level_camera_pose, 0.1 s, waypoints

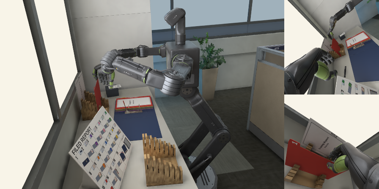R -366 497 1578, -22 97 -6, -98 -22 0, 12, tips 15 33 124, 21 60 125, 4 60 125, -13 61 122, -27 63 109. L -198 383 1101, -9 97 23, 34 25 -91, 29, tips 15 -25 124, 21 -69 125, 4 -69 125, -12 -70 122, -27 -72 109. Base. Camera 775, -3 38 92, 100 7 0
R408624644478597494402478500012t500500500i500500500m500500500r500500500l500500500 L450596525491597523534525409029t500500500i500500500m500500500r500500500l500500500 B500500500

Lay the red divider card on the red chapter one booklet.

R403622639471596497405471488013m500501500r499501499l500500499 Lt500501500i500501500r500499500
